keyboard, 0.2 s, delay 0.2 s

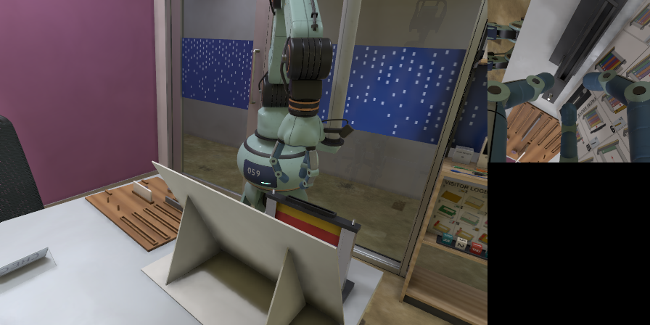R 136 246 599, 7 99 12, -61 14 -78, 35, tips 0 -26 146, 22 13 146, -22 13 146. Base. Camera 491, 2 34 94, 100 -7 0

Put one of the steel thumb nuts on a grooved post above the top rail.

> a37 w29 k1 z4 thumb 0 -2 1 index 3 2 1 middle -3 2 1
